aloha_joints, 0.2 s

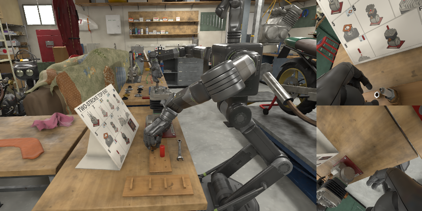R joints 103 71 -109 81 -32 89 -101, 411 -304 264, -26 97 0, 2 1 -100, 66, tips 15 6 124, 24 87 125, 6 88 126, -10 40 66, -21 39 59. L joints 92 60 -123 124 30 -70 109, 415 285 46, 0 0 -100, -92 -39 0, 12, tips 15 -27 125, 15 -66 126, 7 -43 74, -10 -40 66, -21 -39 60. Torso joints 295. Base. Camera 364 1035 499, 3 -94 -33, -100 -3 -2
[1.610, 1.053, -2.150, 2.168, 0.521, -1.220, 1.895, 0.13, 0.015, -0.027, 0.125, 0.015, -0.066, 0.126, 0.007, -0.043, 0.074, -0.010, -0.040, 0.066, -0.021, -0.039, 0.060, 1.797, 1.234, -1.906, 1.420, -0.564, 1.546, -1.762, 0.69, 0.015, 0.006, 0.124, 0.024, 0.087, 0.125, 0.006, 0.088, 0.126, -0.010, 0.040, 0.066, -0.021, 0.039, 0.059, 0.295, 0.000, 0.000, 0.000]

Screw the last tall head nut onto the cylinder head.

[1.579, 1.027, -2.166, 2.130, 0.490, -1.195, 1.924, 0.13, 0.015, -0.028, 0.125, 0.015, -0.066, 0.126, 0.007, -0.043, 0.074, -0.010, -0.040, 0.065, -0.021, -0.039, 0.060, 1.794, 1.233, -1.907, 1.418, -0.563, 1.544, -1.765, 0.69, 0.014, 0.006, 0.125, 0.024, 0.087, 0.125, 0.006, 0.088, 0.125, -0.010, 0.040, 0.065, -0.021, 0.039, 0.059, 0.296, 0.000, 0.000, 0.000]
